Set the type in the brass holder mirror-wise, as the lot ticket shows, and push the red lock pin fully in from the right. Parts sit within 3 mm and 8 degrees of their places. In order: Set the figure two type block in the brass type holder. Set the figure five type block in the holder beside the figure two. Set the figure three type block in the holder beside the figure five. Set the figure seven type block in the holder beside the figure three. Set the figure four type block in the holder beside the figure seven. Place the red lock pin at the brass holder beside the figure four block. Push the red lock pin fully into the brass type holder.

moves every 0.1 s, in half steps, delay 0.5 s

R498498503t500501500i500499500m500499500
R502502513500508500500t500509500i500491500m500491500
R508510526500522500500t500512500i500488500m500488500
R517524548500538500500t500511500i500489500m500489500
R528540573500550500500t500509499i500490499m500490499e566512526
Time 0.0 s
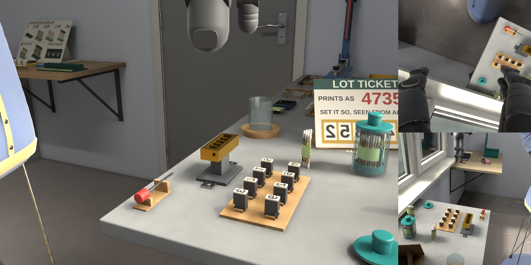C518 R506504327500600500515500599152t500408677i515590678m485590678e415404266

R537550593500554500500t500507499i500489499m500489499e582514539
R540558607500556500500t500506500i500489500m500489500e596522547
R542560611501556498500t500506500i500488500m500488500e599528549
R543560609501556498500t500507500i500488500m500488500e599532554
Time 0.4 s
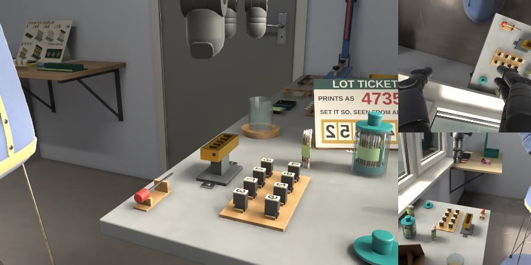C518 R509506333500600500530500595137t500420677i515578679m485578679e421405268

R543560609501556498500t500508500i500488500m500488500e596538557
R542562611501556498500t500508500i500488500m500488500e595542563
R542564608502556497500t500509500i500488500m500488500e592546564
R542568603502556497500t500509500i500488500m500488500e591554563
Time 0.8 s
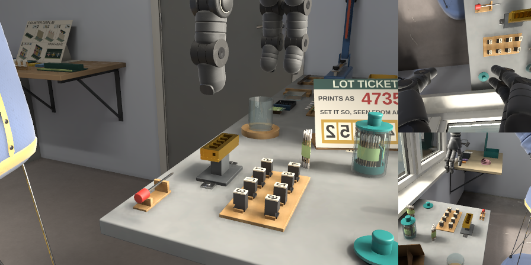C518 R516517351499600499562501578118t500427677i515567678m485567678e435406276

R536582586501554498500t500509500i500488500m500488500e583564551
R525592562501550498500t500509500i500488500m500488500e572570535
R514586534502542497500t500510500i500488500m500488500e553564514
R507566516502532497500t500512500i500488500m500488500
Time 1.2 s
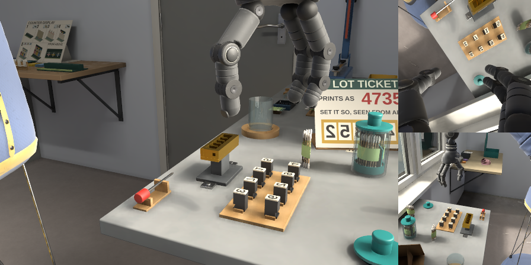C518 R527533377499600499591501541092t500437677i515551678m485551678e461415295

R501542506501518498500t500512500i500488500m500488500
R499524502t500512500i500488500m500488500
R499510502501502498500t500512500i500495500m500495500
Rt500512500i500495500m500495500
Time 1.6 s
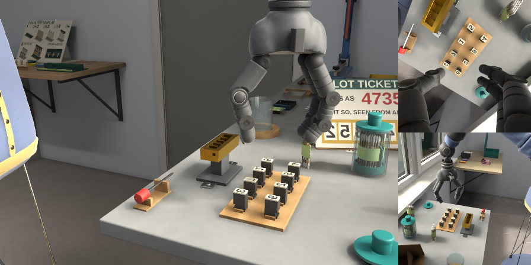C518 R532549390499600499600501509070t500447677i515539678m485539678e474425304

Rt500512500i500497500m500497500
Rt500502500i500499500m500499500
Rt500507498i500492498m500492498
Rt500505500i500499500m500499500
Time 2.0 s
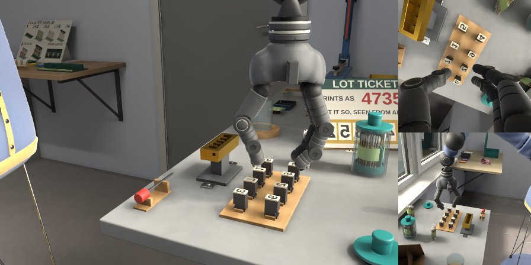C518 R533558391500600500600500497042t500461677i515525678m485525678e480432304

Rt500509497i500495498m500495498
R496496502t500516494i500489496m500489496
Rt500502500i500499500m500499500
Rt500496503i500505502m500505502
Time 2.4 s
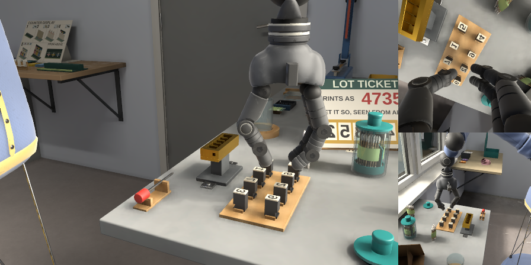C518 R533558391500600500600500497028t500471677i515522678m485522678e480433304

Rt500492504
hold
R499500502
R499516502
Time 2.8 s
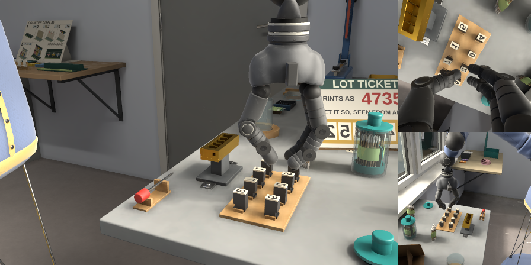C518 R533558391500600500600500497007t500484673i515514675m485514675e480433304

R497532501500498500500
R497542501e514524504
R497540501
R496530502
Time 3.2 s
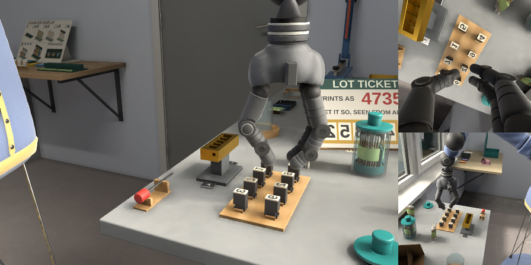C518 R533558391500600500600500497021t500478676i515521678m485521678e480433304

R496520502498498499500t500505500i500495500m500495500
hold
R499500502500500500500t500502500i500499500m500499500
Rt500502499i500498499m500498499
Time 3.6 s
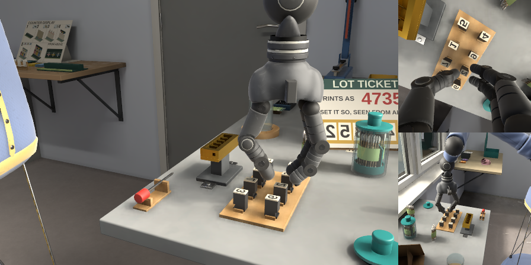C518 R533566391500600500600500498021t500477676i515521678m485521678e482436304

Rt500505498i500496499m500495498
Rt500508497i500494498m500493498
R499496502
R499488502t500507498i500496499m500492498
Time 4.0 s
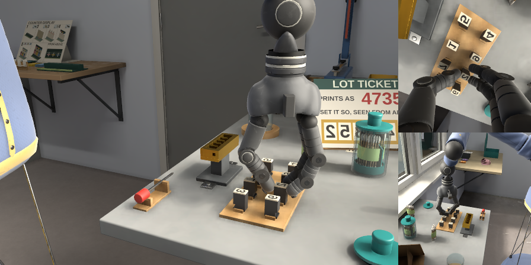C518 R532570391500600500600500498015t500481677i515517678m485518678e483439304

R499478502m500491497
R498468503
R498460503500494500500m500489496
R496454502500474500500t500505498m500491497e483468504
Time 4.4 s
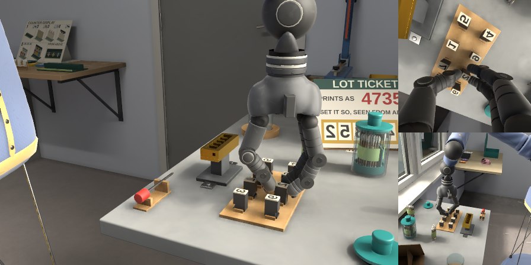C518 R532570391500600500600500498011t500483676i515513677m485518678e483439304

R494450501500450500500t500504499i500501500m500492498e479458508
R493446503500426500500t500503499m500493498e477452511
R491448506500412500500e475452513
R488452516500406500500t500502499i500502501e477452521
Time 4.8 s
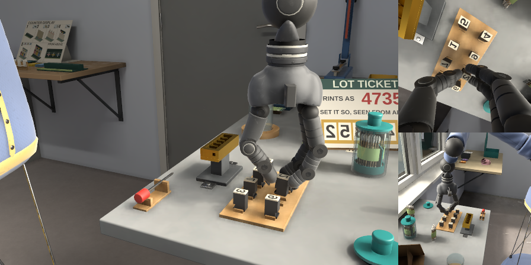C518 R533565391500600500600500499009t500484676i515511676m485519678e482437304

R483458524498404499500m500494498e480456528
R478470536498404499500e486462534
R474484543499404502500m500494498e493468538
R475492544499404502500m500493498e496472540
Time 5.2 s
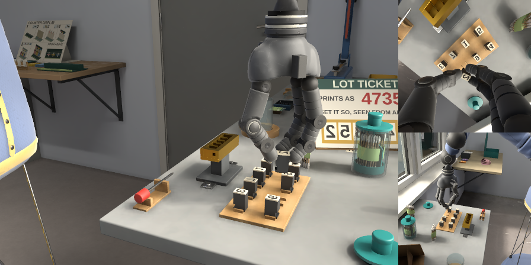C518 R532554391500600500592500540009t500483676i515511676m485519679e477428305

R477496545500404500500e496474540
R475500544500406500500e496476540
R477500545500406500500e496478540
R477498545500404500500e495478542
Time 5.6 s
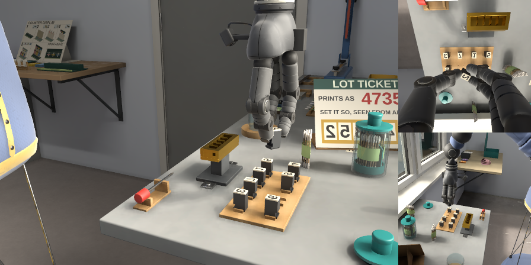C518 R528547397500600500542500591011t500482676i515513677m485518679e472417311

R479498546500402500500e494478543
R482498545500406500500e494476548
R482498545500408500500e494478548
R481498547502410501500e494480548
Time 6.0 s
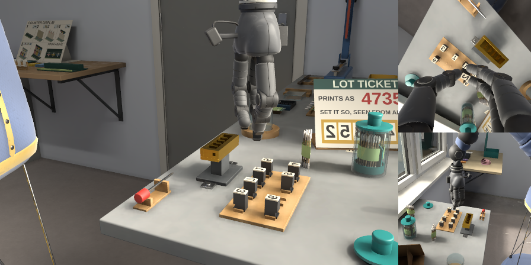C518 R522547407500600500465500594011t500482676i515513677m485518679e471409323

R479500546502420501500
R482500541500438500500
R485502536500458500500
R490508524501480498500
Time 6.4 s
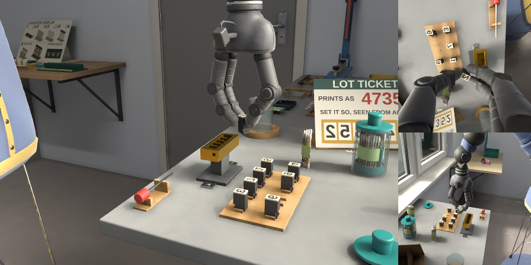C518 R519547415500600500416500555011t500482676i515513677m485518679e469405331

R492516514
R494516506
R496510502
R497502501500500500500
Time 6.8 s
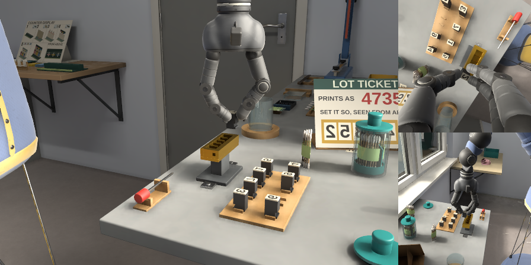C518 R515548424500600500400500504011t500482676i515513677m485518679e468401341

R499498502
R499498502
hold
hold
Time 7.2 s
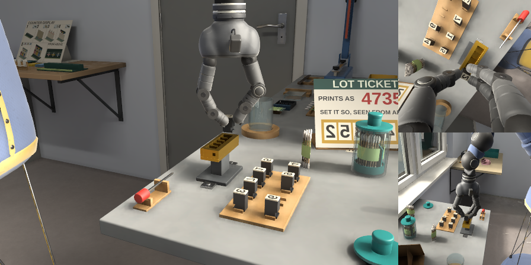C518 R514551426500600500400500499011t500482676i515513677m485518679e470402344

R496502507501496506500
R494504510502494508500e510510506
R495508509
R499508506
R499510502
R499508502500500500500
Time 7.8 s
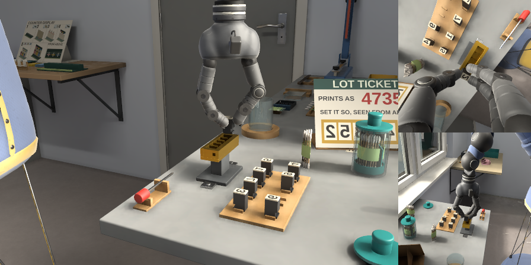C518 R514551426500600500400500499011t500482676i515513677m485518679e470402344

R499506502
hold
hold
R498500503
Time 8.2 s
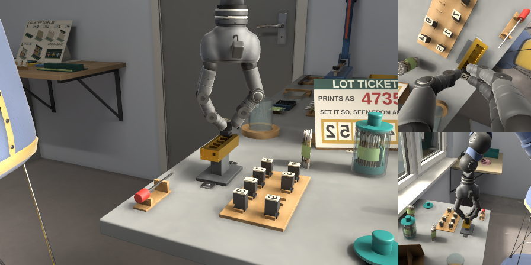C518 R513553428496600501400496496011t500482676i515513677m485518679e471404345

R498508503
R499516502t500502499m500495498
R499512502t500501500m500498500
Rt500499500i500501500m500501500
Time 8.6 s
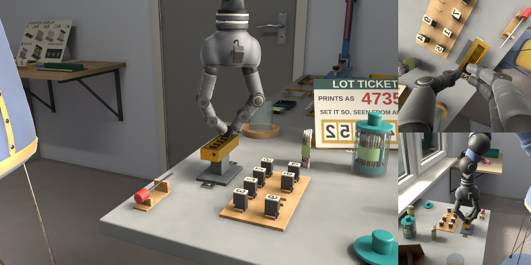C518 R513555428496600501400496496011t500482676i515513677m485518679e472405345

Rt500497500i500503500m500502500
Rt500496500i500504500m500503499
Rt500495500i500505500m500504499
R499500502t500494501i500507501m500504500
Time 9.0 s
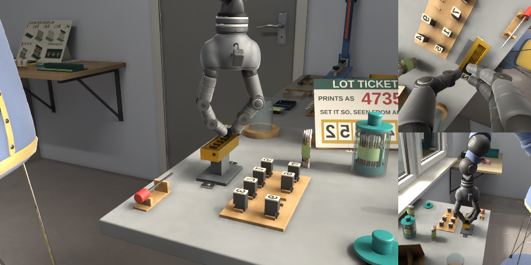C518 R513557428496600501400496496011t500482676i515513677m485518679e473406345

Rt500496501i500506501
Rm500501500
R498492503i500504501
R498482503i500503501
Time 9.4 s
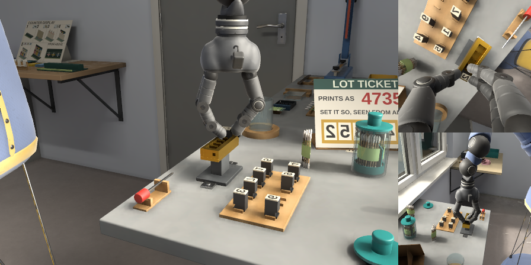C518 R513557428496600501400496496014t500481676i515515677m485520679e473406345

R499468502
R501460498t500501500i500499500
R520462487500502500500t500504499i500497499m500497499e484484492
R541472471498504499500t500502500i500498500m500498500
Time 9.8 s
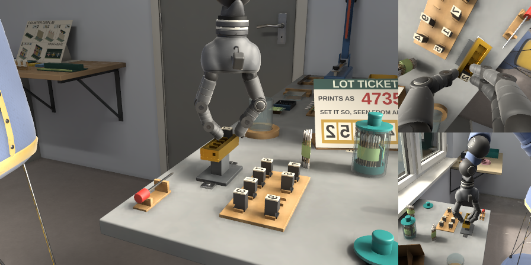C518 R513558428496600501400496496024t500475677i515521678m485523678e474406345

R560496460498504499500t500503499i500497499m500497499
R569522453499506497500t500499500i500501500m500501500
R557548460499506494500t500500501i500500501m500500501
R540558473499506494500t500499501i500500501m500500501e539548486
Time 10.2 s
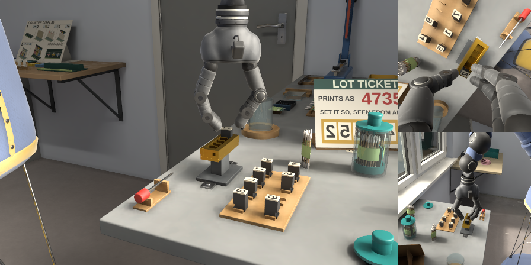C518 R513552427496600501400496496026t500475677i515523678m485523678e471404344

R519550488498504496500e540556480
R506538494
R500524500499502497500
R498512503
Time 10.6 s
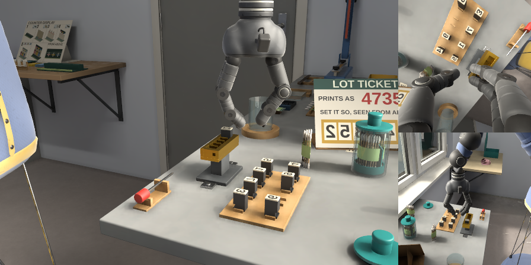C518 R527552418497600501400497500021t500478676i515521678m485521678e473407340

R498504503
hold
hold
hold
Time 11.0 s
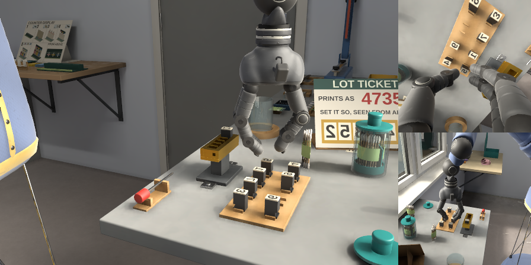C518 R531563415499600500400499502021t500477677i515521679m485521678e479415337

R499510502500498500500
R498522503
R498526503500498500500
R499520502500496500500
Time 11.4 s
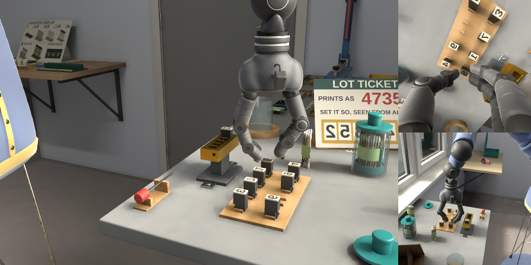C518 R531564415500600500400500503021t500477677i515521679m485521678e479416338

R499508502
hold
hold
Rt500502499i500498499m500498499
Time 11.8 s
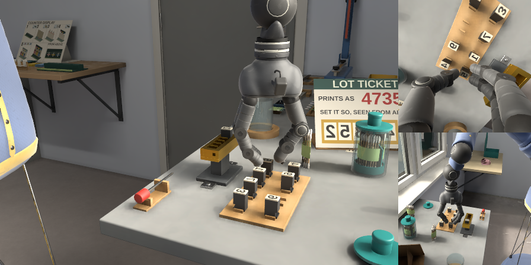C518 R531567415500600500400500502021t500477677i515521679m485521678e481417338

Rt500505498i500495498m500496498
Rt500502499i500498499m500499499
Rt500504499i500497499m500497499
Rt500506498i500496499m500496499
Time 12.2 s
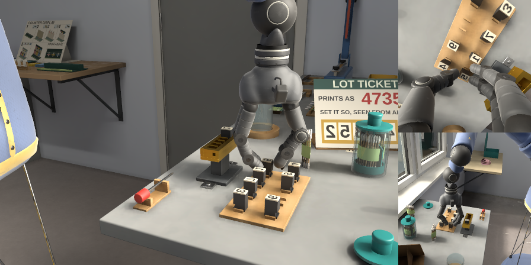C518 R531570415500600500400500500021t500477677i515521679m485521678e482419338

Rt500507498i500495499m500494499
R499490502i500496499
R499476502i500497499m500493498
R498452503t500505499m500492498
R496426502i500498500e471458498
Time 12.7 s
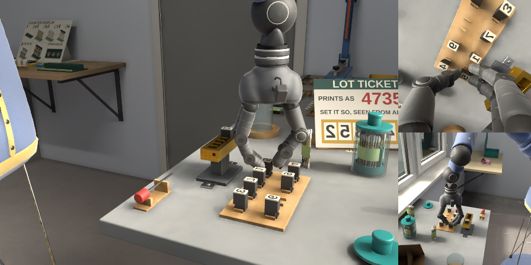C518 R531570415500600500400500500015t500481676i515517677m485519677e482419338

R481414507
R459418517500498500500t500506498i500498500m500491497
R438440525
R424474528e477476502
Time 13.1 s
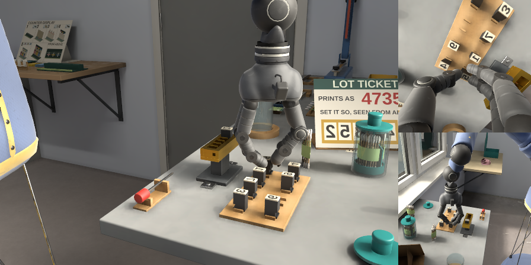C518 R531566415500600500400500500010t500483675i515513676m485519678e480416337

R428500529499498502500e492490509
R450514523
R472516515
R488512509
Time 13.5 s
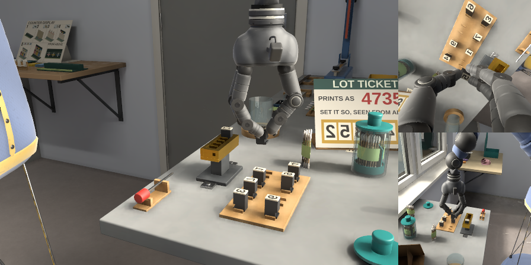C518 R527551417500600501400500500009t500483676i515511676m485518678e473407336

R494508506t500505498
R495506504
R496504502
R499502502
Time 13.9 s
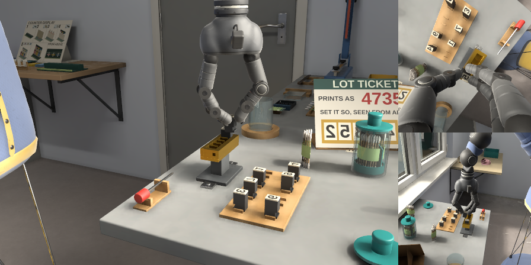C518 R513549422500600500400500499009t500483676i515510676m485518678e470404337

hold
hold
hold
R497498505500498507500
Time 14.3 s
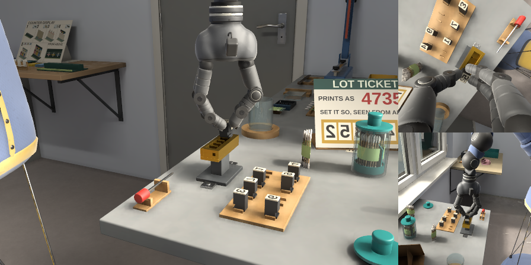C518 R512552423500600500400500499009t500483676i515510676m485518678e471405338

R495500509502496513500
R498504508501498510500
R498506503
R499508502
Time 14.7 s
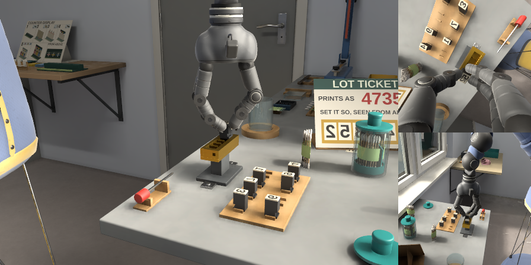C518 R512552423500600500400500499009t500483676i515510676m485518678e472406338

R499510502
hold
R499502502
hold
